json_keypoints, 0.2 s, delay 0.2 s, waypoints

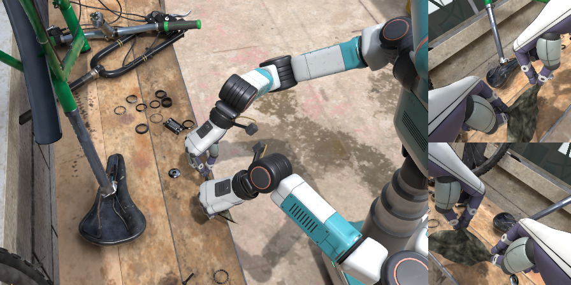R 623 -57 887, 1 17 -99, 98 19 4, 0, tips 15 41 124, 24 52 120, 8 51 125, -8 28 65, -17 31 56. L 622 48 887, 0 -17 -99, -98 21 -4, 0, tips 15 -40 123, 24 -52 120, 6 -51 124, -8 -29 70, -17 -30 61. Camera 774 650 1845, -16 -63 -76, -97 24 0
{"right": {"points": [621.6, -77.1, 1005.0, 613.0, -58.5, 886.3, 632.6, -54.7, 887.2], "thumb": [15.2, 41.2, 123.5], "index": [23.9, 51.9, 120.3], "middle": [8.1, 50.8, 124.7], "ring": [-8.1, 28.2, 64.8], "little": [-16.8, 30.6, 56.3]}, "left": {"points": [622.0, 67.9, 1005.0, 612.6, 50.2, 886.3, 632.2, 46.0, 887.1], "thumb": [15.3, -39.8, 123.0], "index": [23.9, -51.8, 120.3], "middle": [6.5, -51.0, 123.9], "ring": [-8.2, -29.1, 69.9], "little": [-16.6, -30.4, 60.7]}}

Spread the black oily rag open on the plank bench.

{"right": {"points": [614.8, -76.9, 1007.2, 605.5, -58.8, 888.6, 625.1, -54.8, 889.3], "thumb": [16.9, 58.2, 116.7], "index": [22.7, 47.2, 118.4], "middle": [5.9, 41.5, 119.8], "ring": [-8.2, 28.3, 62.9], "little": [-16.6, 30.4, 57.6]}, "left": {"points": [615.7, 67.7, 1009.4, 605.9, 50.1, 890.7, 625.4, 45.8, 891.4], "thumb": [16.4, -56.1, 116.3], "index": [21.8, -46.6, 118.1], "middle": [5.5, -42.6, 119.9], "ring": [-8.2, -28.7, 64.7], "little": [-16.7, -30.4, 57.7]}}
